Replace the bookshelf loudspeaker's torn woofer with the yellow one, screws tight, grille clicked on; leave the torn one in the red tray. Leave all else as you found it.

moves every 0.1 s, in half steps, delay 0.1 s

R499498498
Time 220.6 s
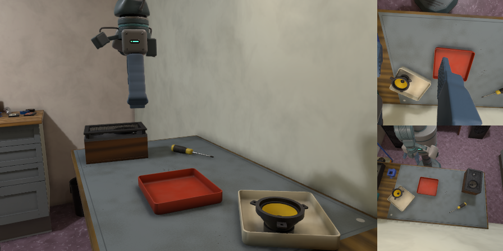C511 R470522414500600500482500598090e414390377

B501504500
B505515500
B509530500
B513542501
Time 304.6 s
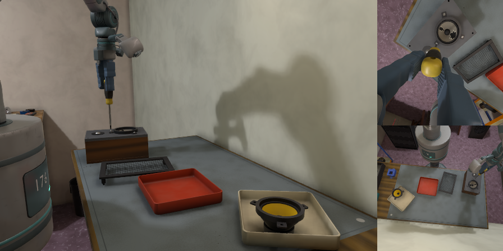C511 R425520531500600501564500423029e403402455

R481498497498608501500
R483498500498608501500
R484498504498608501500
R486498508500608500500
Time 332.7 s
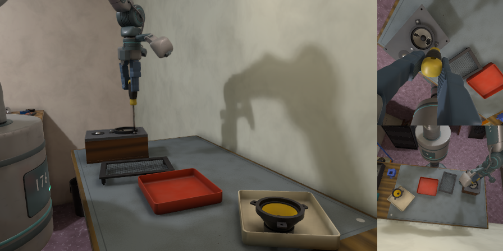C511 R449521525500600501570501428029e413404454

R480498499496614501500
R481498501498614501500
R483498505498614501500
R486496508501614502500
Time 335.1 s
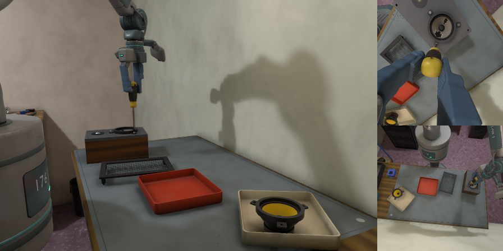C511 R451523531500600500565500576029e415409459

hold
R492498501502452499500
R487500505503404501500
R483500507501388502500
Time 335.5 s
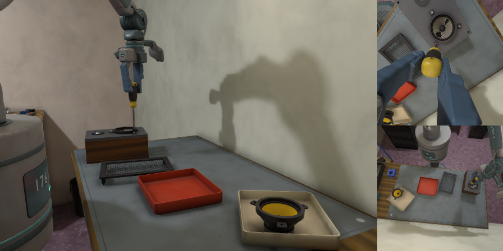C511 R450523532500600500561500580029e415409459

R483500505501388502500
R480500499501386502500
R481500495501386502500
R482500492501386502500
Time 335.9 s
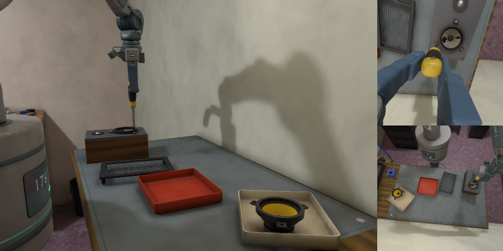C511 R447523533501600500469500595029e413409459

R483500490501388502500
R486500486500388500500
R489500483500386500500
R493500481498386501500
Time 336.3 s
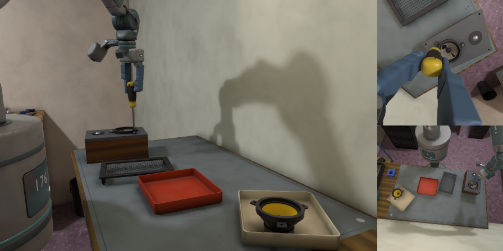C511 R443523532501600501408500538029e411407458

R494500481498388501500
R499500481498388501500
R503500480499386498500
R506500483499386498500
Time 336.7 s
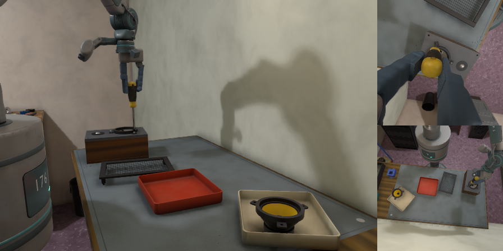C511 R443523528500600501411500454029e411405456

R509500484499388498500
R512500487499388498500
R515500488501386497500
R517500493501386497500
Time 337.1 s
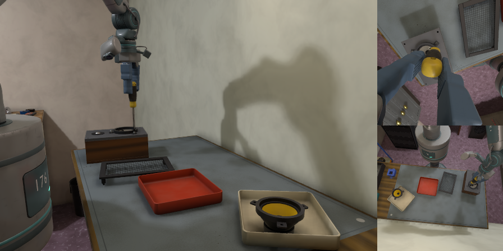C511 R445523526499600500478500403029e412404454

R516498498501388497500
R515498500503388497500
R514498503503394497500
R507490502503434497500
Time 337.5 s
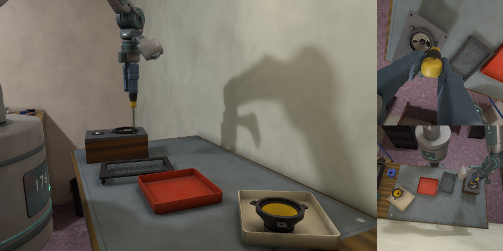C511 R448523525498600499560501420029e414405455

R499482498503486497500
R491482495503548497500
R484492491500594500500
R481498495499612503500
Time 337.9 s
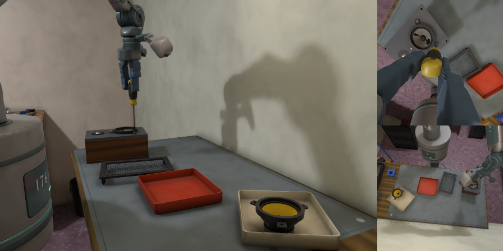C511 R449521525500600501570500428029e413404454

R482498498499614503500
R483498500498614501500
R484498504498614501500
R484496509499616503500
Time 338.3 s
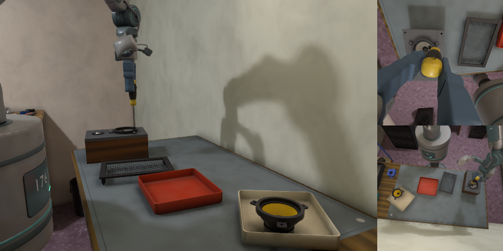C511 R446521525500600501502501400029e412403453

R487496511499616503500
R492498512501614502500
R494498513500614500500
R497498514500614500500
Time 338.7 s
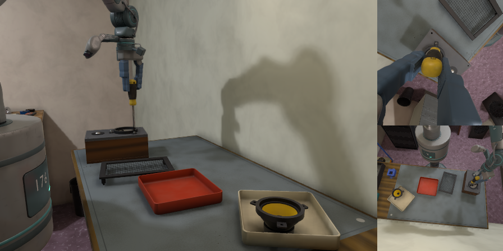C511 R443521528499600500418499443029e411404455

R501498514500616500500
R507496512500616500500
R508496510500614500500
R512498508502614499500
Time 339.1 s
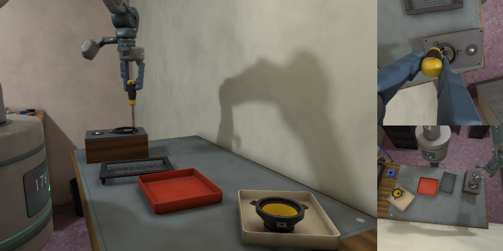C511 R443521531499600500401500517029e412406458

R513498506502616499500
R514496503500616500500
R514496499500614500500
R515498494499614498500
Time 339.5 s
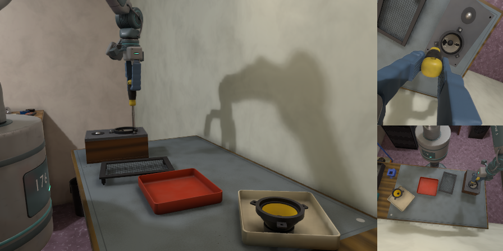C511 R446521533499600500451499587029e413408459

R513498490499616498500
R512498487499616498500
R509498486500606500500
R504502490500558500500
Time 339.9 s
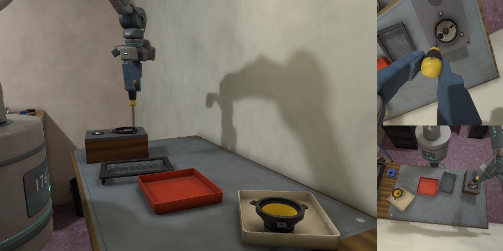C511 R450521532500600500546500589029e415408458

R499508496499508498500
hold
R496500501500496500500
hold
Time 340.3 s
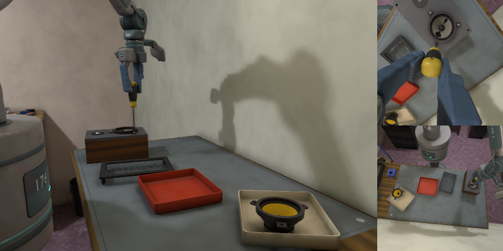C511 R450523531500600500565500576029e415408458

hold
R492500501503452501500
R487500505503404501500
R483500507502386499500
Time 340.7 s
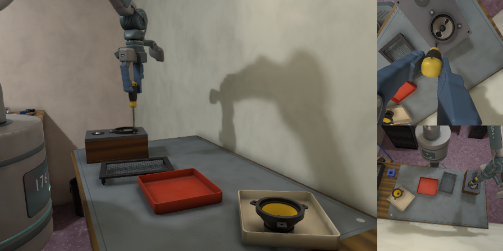C511 R450523532500600500553500585029e415409459

R483500505501386502500
R481500501501386502500
R481500497501386502500
R482500492501386502500
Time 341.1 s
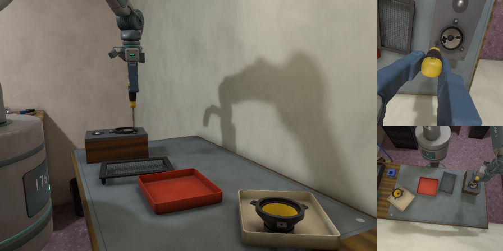C511 R447523533500600500481500598029e413409459

R483500490501386502500
R484500487500384500500
R487500484500384500500
R491500482498386501500
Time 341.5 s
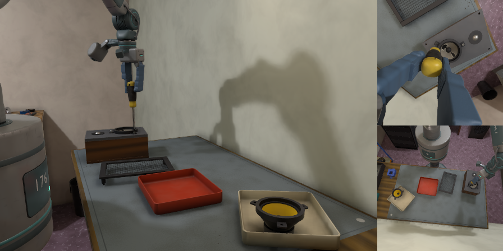C511 R444523532500600501408500539029e412407458

R494500481498386501500
R498500479500386500500
R503500480500386500500
R505500481499386498500
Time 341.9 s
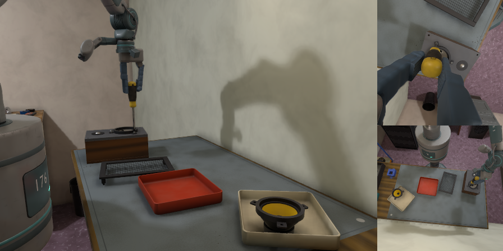C511 R443523528500600501411500455029e411405456

R509500484499386498500
R512500487499384498500
R513500489499384498500
R514500492501386497500
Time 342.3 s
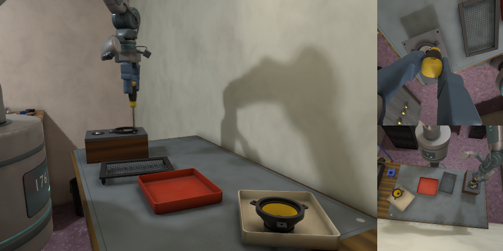C511 R445523526498600501477500403029e412404454

R515500494503386497500
R515500500503386497500
R514498503503394497500
R507490502503434497500
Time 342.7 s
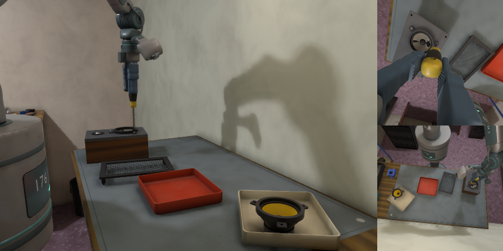C511 R448523525498600500550501414029e414405455

R499482498503484497500
R491482495501546497500
R484492491500594500500
R481498495498612501500
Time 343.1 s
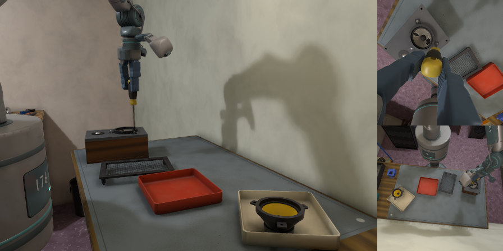C511 R449520525500600500569500428029e413404454

R480498499498614501500
R482498503499614503500
R484498504499614503500
R488496507499614503500
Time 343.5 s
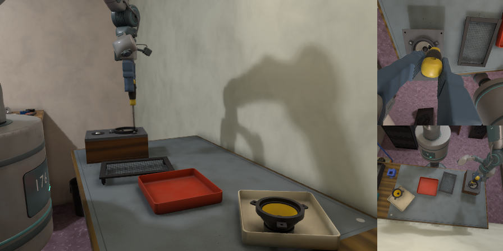C511 R445521525500600500490500400029e412403453

R489496511498614501500
R491498514500614500500
R493498516500616500500
R499498513501616502500
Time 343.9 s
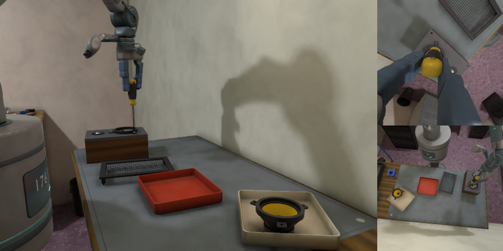C511 R443521528500600500424499435029e411404455

R503498514501614502500
R507496512500614500500
R510496509500616500500
R512498508500616500500
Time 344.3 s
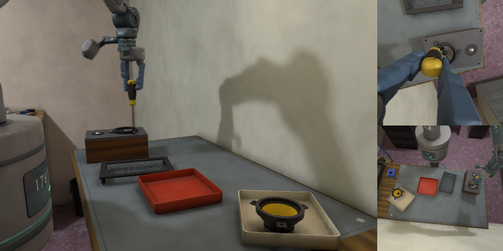C511 R443521531499600500401499517029e412406458

R515498505500614500500
R515496500499614498500
R514496497499616498500
R512498493499616498500
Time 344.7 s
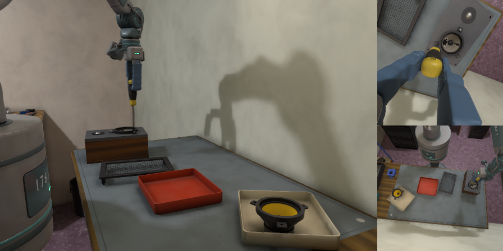C511 R447521533499600500460499592029e413408459

R513498490500614500500
R512498487500614500500
R509498486499606498500
R503502490499558498500
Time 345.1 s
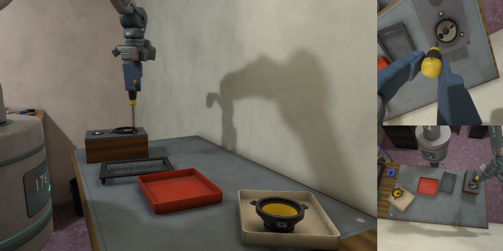C511 R450521532499600501535500594029e415408458

R499506496499508498500
R497506499
hold
hold
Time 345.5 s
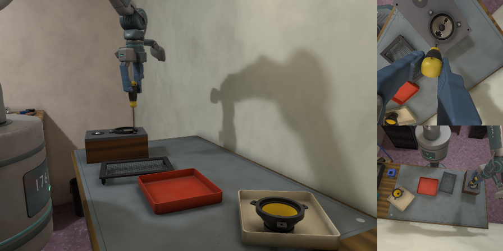C511 R451523531500600500565500576029e415408458

R493500503501452502500
R488500509501402502500
R482500509502386499500
R481500506503386501500
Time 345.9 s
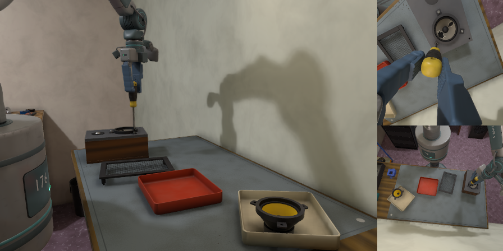C511 R450523532500600500534500594029e415409459

R481500501501386502500
R480500497501386502500
R480500493501386502500
R481500490501386502500
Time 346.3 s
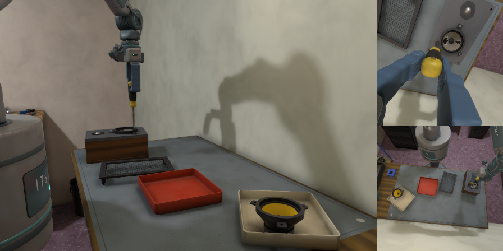C511 R447522533501600500460500592029e413408459

R484500487499386503500
R488500485499386503500
R491500482499386503500
R493500481500386500500
